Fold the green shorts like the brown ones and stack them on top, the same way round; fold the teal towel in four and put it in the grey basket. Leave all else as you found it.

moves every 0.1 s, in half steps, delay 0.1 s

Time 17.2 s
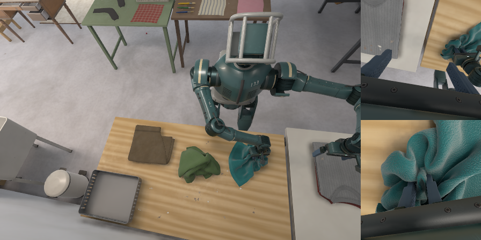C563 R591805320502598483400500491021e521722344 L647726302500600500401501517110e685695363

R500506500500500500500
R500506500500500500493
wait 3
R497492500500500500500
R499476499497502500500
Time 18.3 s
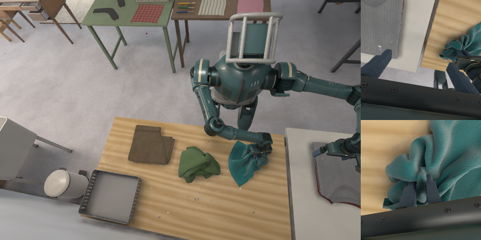C563 R590795320502598479400500492019e520716343 L647726302500600500401500517110e685695363

R494426494494504500500
R494428494492504500500
R494426494492504500500
R494426494494504500500
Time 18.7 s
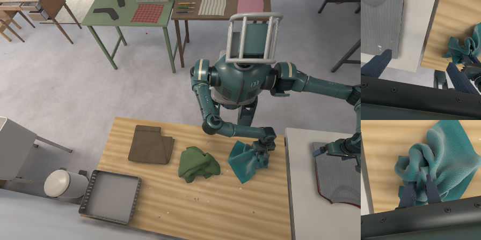C563 R589778319501596474400500495019e517706342 L647726301500600500401500517110e685695363

R491428494494504500500
R491426494492504500500
R491426492492506500500
R491426492492506500500
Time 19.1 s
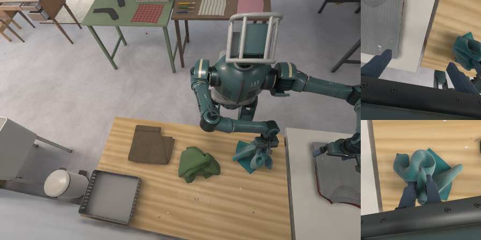C563 R588762318501595468400500497019e514696342 L647726301500600500401500517110e685695363

R489426489490504499500
R486428486489504500500
R483430480487504502500
R481432476486504500500
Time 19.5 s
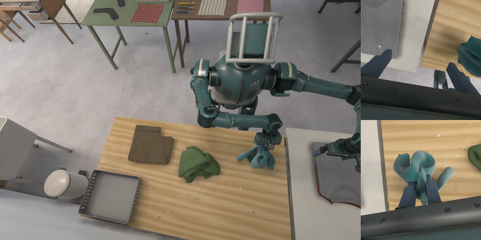C563 R585745315500592461400500500019e511687343 L647726301500600500401500517110e685695363

R477434472486504500500
R474434469487504502500
R471436466487504502500
R471440464486504500500
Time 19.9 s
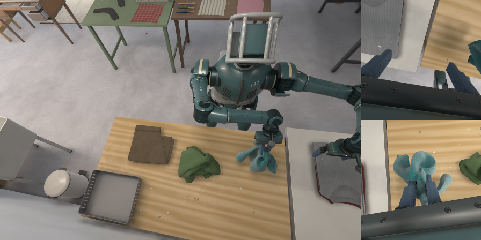C563 R580731309498588452400499503019e506679345 L647726301500600500401500517110e685695363

R468440461486504500492
R467442459487506502500
R467444459489504500500
R468446458487504499500
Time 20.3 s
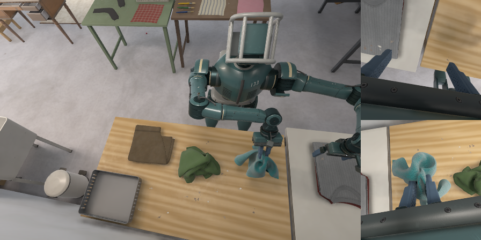C563 R572718301496583444400499505018e501673348 L647726302500600500401500517110e685695363

R468452461489504500500
R470456465490504502500
R478468473492504500500
R486478480
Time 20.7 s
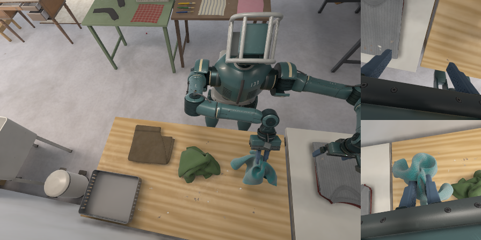C563 R566707293495578438400500507018e497669350 L647726301500600500401500517110e685695363

R491486489497502500500
R497494497497502500500
hold
hold
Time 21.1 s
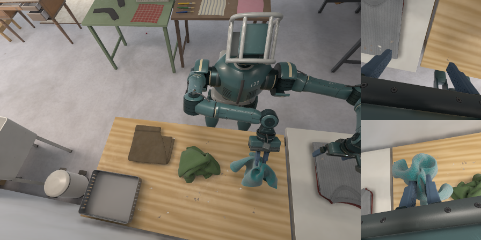C563 R564705291495577436400500508018e496668350 L647726301500600500401500517110e685695363

R500502500
hold
hold
hold
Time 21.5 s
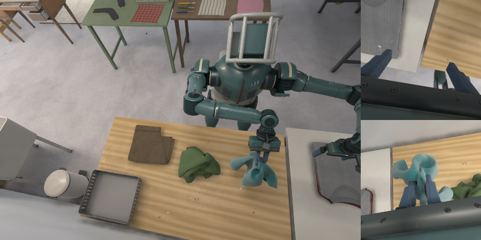C563 R564705291494577436400500508018e496668350 L647726301500600500401500517110e685695363

hold
hold
hold
hold
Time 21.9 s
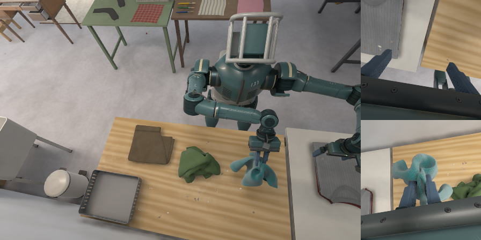C563 R564705291495577436400500508018e496668350 L647726301500600500401500517110e685695363

hold
hold
hold
hold
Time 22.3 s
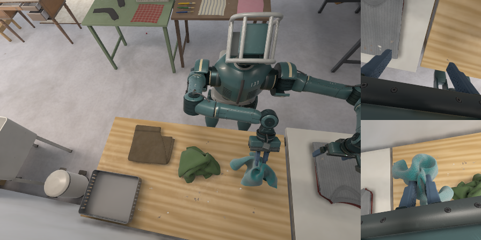C563 R564705291495577436400500508018e496668350 L647726301500600500401500517110e685695363

hold
hold
hold
hold
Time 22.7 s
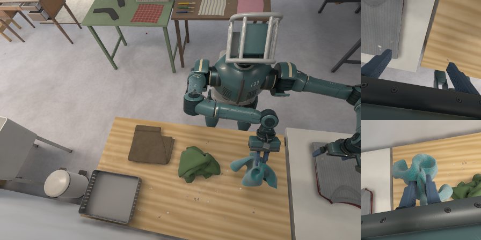C563 R564705291495577436400500508018e496668350 L647726301500600500401500517110e685695363

hold
hold
hold
hold
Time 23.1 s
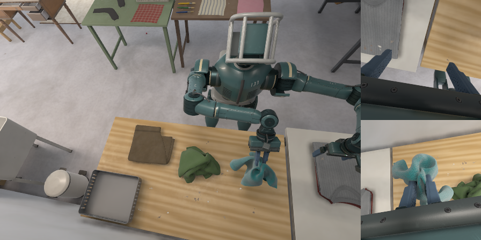C563 R564705291495577436400500508018e496668350 L647726301500600500401500517110e685695363

hold
hold
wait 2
R489500494
R476500490
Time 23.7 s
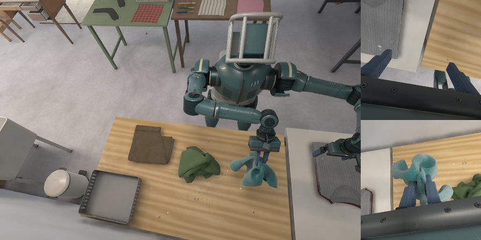C563 R564705291495577436400500508018e496668350 L647726301500600500401500517110e685695363

R462500485497504500500
R450498479
R440498475497504500500
R435500472496506501500
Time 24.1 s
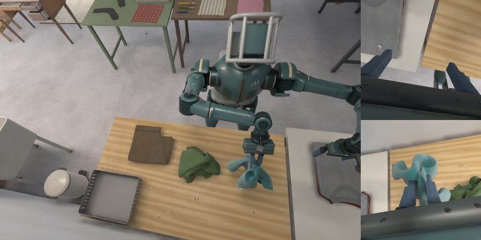C563 R556705288494576435400500510018e490669351 L647726301500600500401500517110e685695363

R433500474496506501500
R435500475497504500500
R432502475496504499500
R432502475494506500500
